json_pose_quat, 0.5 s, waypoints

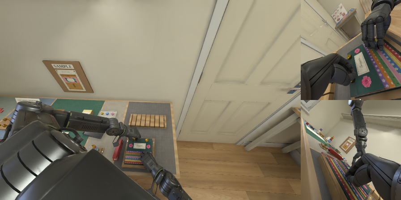R 270 204 39, 17 63 -76, 20 73 65, 0, tips 8 35 102, 17 38 104, 3 42 107, -10 51 101, -23 40 92. L 333 296 48, -1 0 -100, -72 69 1, 0, tips 18 -39 101, 19 -48 104, 6 -48 104, -8 -34 51, -18 -34 45. Base. Head 33 46. Camera 119 43 739, 58 38 -72, 54 -84 0
{"right": {"position": [0.270, 0.204, 0.039], "rotation": [0.046, 0.126, 0.930, 0.343], "gripper": 0.000, "thumb": [0.008, 0.035, 0.102], "index": [0.017, 0.038, 0.104], "middle": [0.003, 0.042, 0.107], "ring": [-0.010, 0.051, 0.101], "little": [-0.023, 0.040, 0.092]}, "left": {"position": [0.333, 0.296, 0.048], "rotation": [0.005, 0.391, -0.920, -0.001], "gripper": 0.000, "thumb": [0.018, -0.039, 0.101], "index": [0.019, -0.048, 0.104], "middle": [0.006, -0.048, 0.104], "ring": [-0.008, -0.034, 0.051], "little": [-0.018, -0.034, 0.045]}, "base": [0.000, 0.000, 0.000], "head": [0.572, 0.802]}

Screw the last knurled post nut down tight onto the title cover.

{"right": {"position": [0.271, 0.205, 0.037], "rotation": [0.046, 0.126, 0.930, 0.341], "thumb": [0.008, 0.032, 0.102], "index": [0.017, 0.037, 0.103], "middle": [0.004, 0.038, 0.105]}, "left": {"position": [0.336, 0.306, 0.049], "rotation": [0.000, 0.279, -0.960, 0.002], "gripper": 0.010, "thumb": [0.013, -0.028, 0.104], "index": [0.020, -0.051, 0.105], "middle": [0.006, -0.050, 0.105], "ring": [-0.008, -0.035, 0.052], "little": [-0.018, -0.033, 0.047]}}
